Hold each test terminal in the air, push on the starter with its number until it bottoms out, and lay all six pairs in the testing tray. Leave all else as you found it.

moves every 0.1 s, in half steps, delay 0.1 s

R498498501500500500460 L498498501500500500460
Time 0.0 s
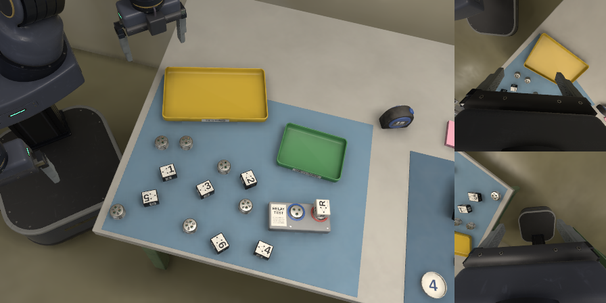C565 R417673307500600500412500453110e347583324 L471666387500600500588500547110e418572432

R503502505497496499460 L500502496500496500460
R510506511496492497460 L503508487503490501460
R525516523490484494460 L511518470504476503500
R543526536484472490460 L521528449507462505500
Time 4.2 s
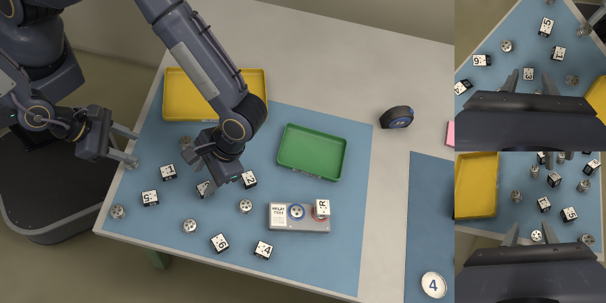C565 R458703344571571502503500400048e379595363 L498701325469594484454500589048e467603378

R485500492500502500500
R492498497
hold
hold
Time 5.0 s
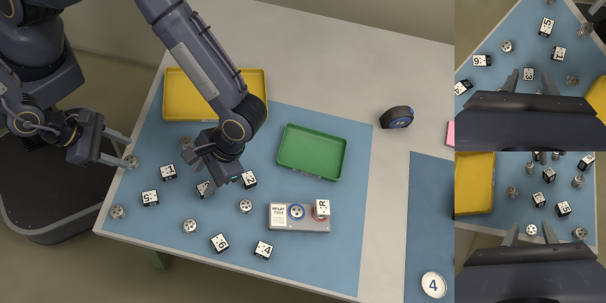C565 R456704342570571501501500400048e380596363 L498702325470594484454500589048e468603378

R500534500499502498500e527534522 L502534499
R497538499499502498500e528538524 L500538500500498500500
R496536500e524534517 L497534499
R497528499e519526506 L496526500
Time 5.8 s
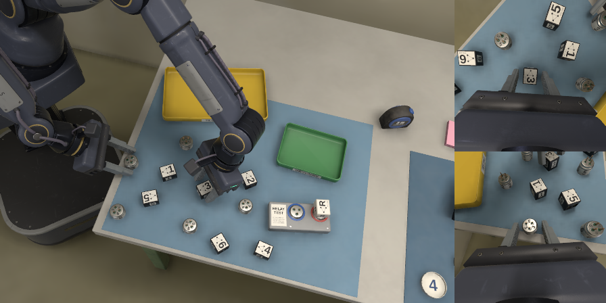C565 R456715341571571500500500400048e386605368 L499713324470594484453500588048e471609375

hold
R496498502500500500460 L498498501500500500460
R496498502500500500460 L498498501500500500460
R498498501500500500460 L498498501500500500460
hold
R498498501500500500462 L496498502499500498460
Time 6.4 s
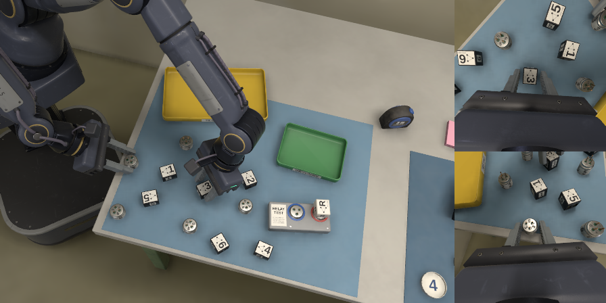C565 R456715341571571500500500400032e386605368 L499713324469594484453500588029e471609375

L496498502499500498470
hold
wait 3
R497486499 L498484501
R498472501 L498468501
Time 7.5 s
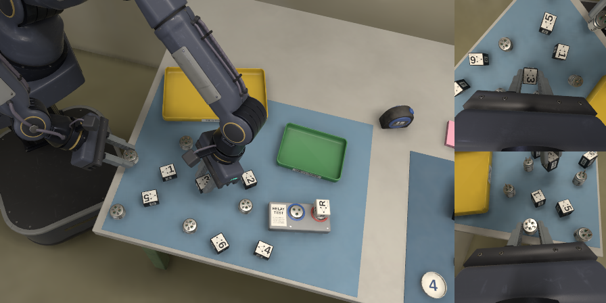C565 R459704341571571501502500400032e380596360 L498700326470594484456501590029e466600380

R570478500500482500500 L475440557500522500500
R566486498501484497500e507528416 L474452554501522502500
R559492497501486497500e520532469 L474462549503520501500
R551496503500486500500 L475470544502516499500
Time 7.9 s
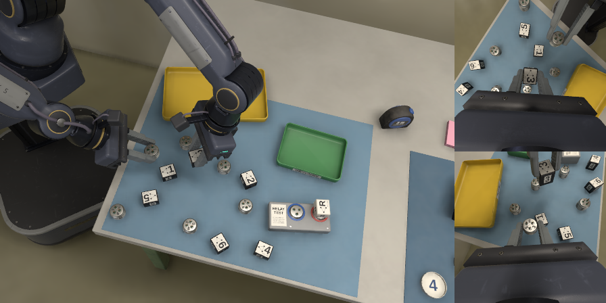C565 R473700341570570510514501401032e381600345 L493689337468594489469501595029e461591388

R539498502498488501500 L475482535500512500500
R528500502500492500500 L477492521500508500500
R518498500 L482500509500506500500
R512496501500496500500 L486502503
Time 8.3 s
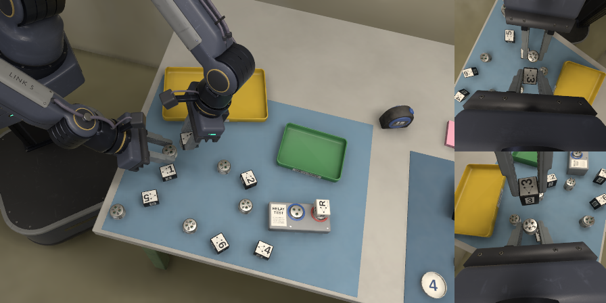C565 R482700342569571515521500402032e386605349 L489686343467594492477500597029e458588392

R504498503
L496500500
hold
hold
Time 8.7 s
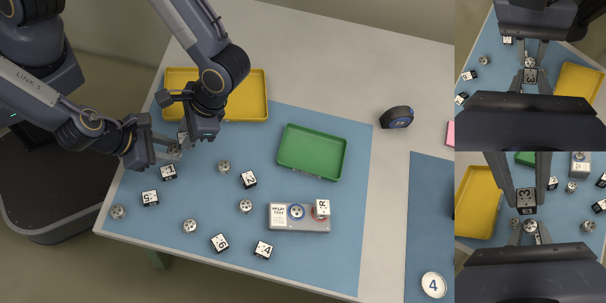C565 R483700342569571516523500403032e386606349 L488686343467594492478500598029e458588392

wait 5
L488498499500498500500
L478498496
L472498494500498500500
L472498494501498502500
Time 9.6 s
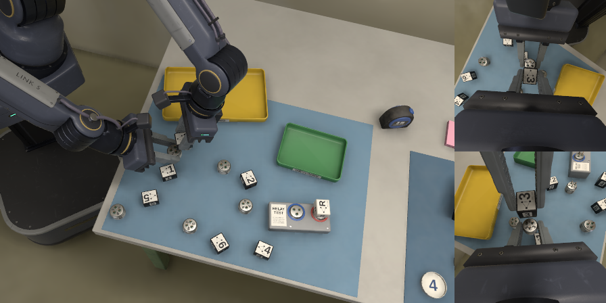C565 R483700342569571516522500403032e386606349 L485686342467594492477500597029e457587392

L480500497
L490502498
L496502500
hold
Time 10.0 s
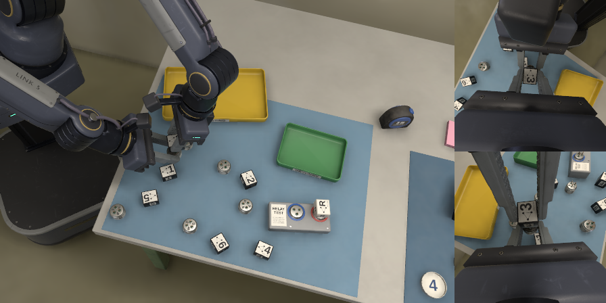C565 R483700342569571516522500403032e386606349 L482687342466594492476500597029e457587392

hold
L498500501
L499502503499500498500
L499508503
L496510502
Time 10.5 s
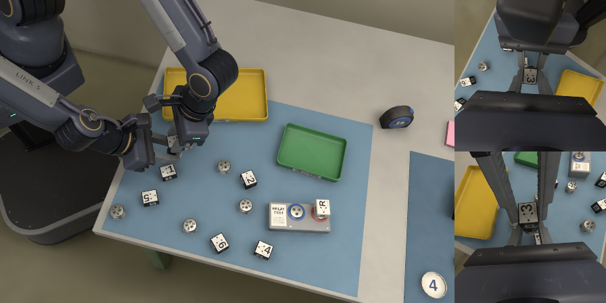C565 R483700342569571516522500403032e386606349 L482688342467594492476500597029e457587392

L497510499
L498506501
L498506501
L498506501
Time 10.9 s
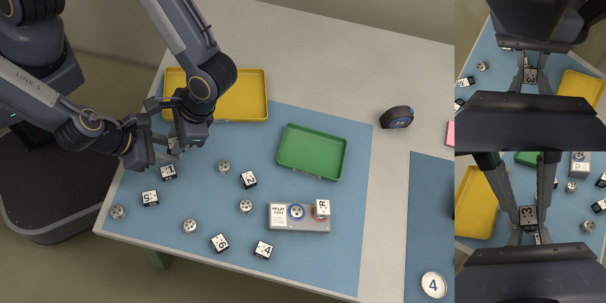C565 R483700342569571516522500403032e386606349 L482690342467594492476500597029e458587391

L498504501
hold
hold
L498502501
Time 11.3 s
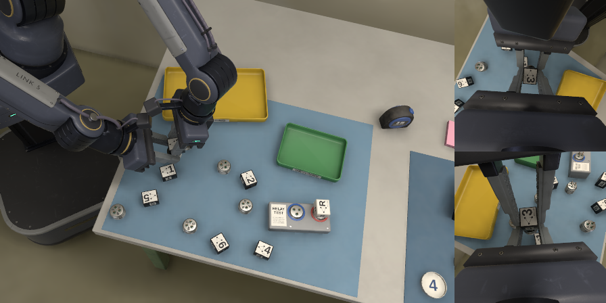C565 R483700342569571516523500403032e386606349 L482691342467594492476500597029e458588391

L498506501
L498512501
L498516501
L498520501
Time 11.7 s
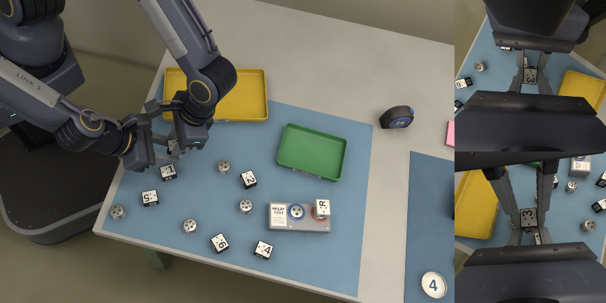C565 R483701342568571516522500403032e387606349 L482693342466594492476500597029e459589390

L498520501501498497500
L499518503
R499482503500500496500 L499516503
L499516503
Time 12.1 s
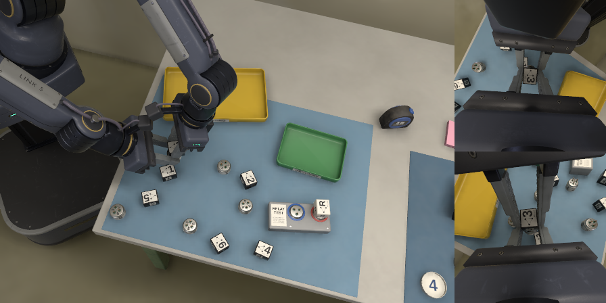C565 R483702342568572516522500403032e387607350 L482694342466594492476500597029e459589390

hold
hold
hold
L499498503
L499486503
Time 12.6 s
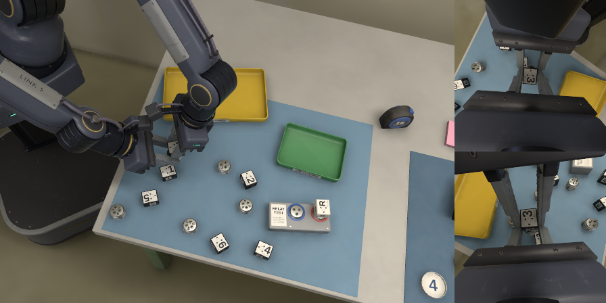C565 R483701342568571516523500403032e387607350 L482694342466594492476500597029e459589390

L498482501
R497490499 L498484501
L498486501
L498488501
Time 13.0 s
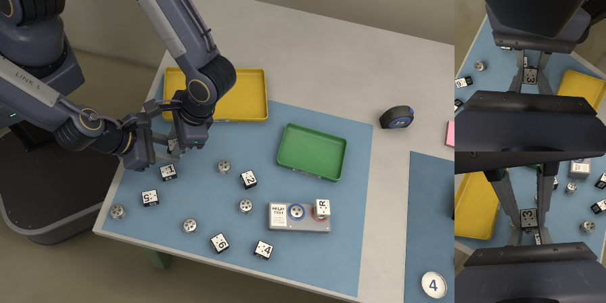C565 R483699342569571516523500403032e386605349 L482691342467594492476500597029e458588391

hold
hold
hold
R496506500500500500516
hold
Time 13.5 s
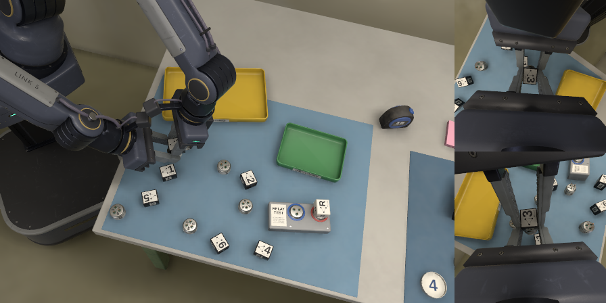C565 R483699342569570516523500403032e386605349 L482691342468594492476500597029e458588391

hold
hold
hold
hold
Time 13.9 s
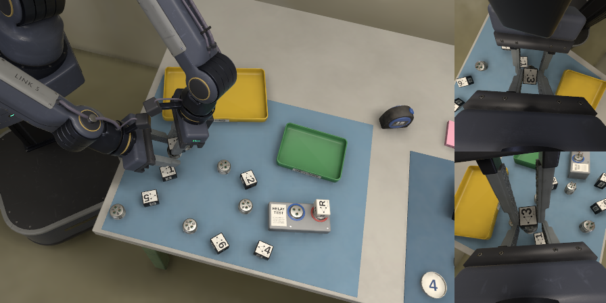C565 R483700342569570516523500403048e386606349 L483691342467594492476500597029e458587391

R489498501 L498496501
R477498498 L503492501
R462498492 L508488503
R449500488 L512486505
R448500482 L515486512
